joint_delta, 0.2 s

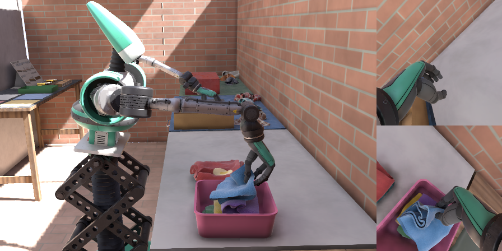R joints 120 65 -120 69 102 -71 1, 536 -481 129, -42 0 -91, 91 0 -42, 0, tips 8 34 124, 22 47 125, 4 51 127, -13 48 122, -27 49 109. L joints 28 112 -33 126 -104 20 -150, 474 350 155, 22 -5 -97, -95 23 -22, 33, tips 15 -23 124, 21 -70 125, 4 -71 125, -12 -71 121, -27 -73 109. Torso joints 224. Base. Camera 348 -1544 600, 0 96 -27, 100 0 -2

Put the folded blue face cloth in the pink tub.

R495492501487508492504500t512540481i497481490m501486493r500500500l500500500 L500499501500500500500501t500500500i500500500m500499500r500501500l499500500 B500500500
